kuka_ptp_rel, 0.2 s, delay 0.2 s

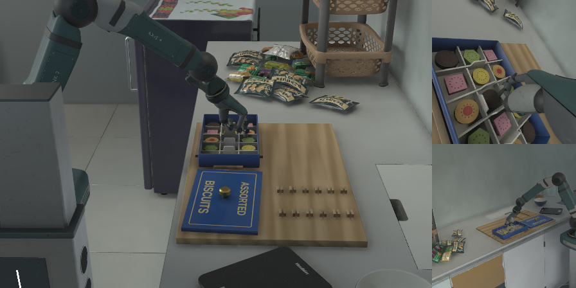R joints 64 17 110 25 0, 298 -462 55, -7 14 -99, 43 -89 -16, 0, tips 33 78 95, 29 110 121, 5 41 64. Torso joints 535. Base. Camera -1228 -470 783, 90 3 -44, 2 -100 -1

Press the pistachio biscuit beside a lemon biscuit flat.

PTP_REL {A1 0.35, A2 -0.10, A3 0.23, A4 -0.14, A5 0.12}
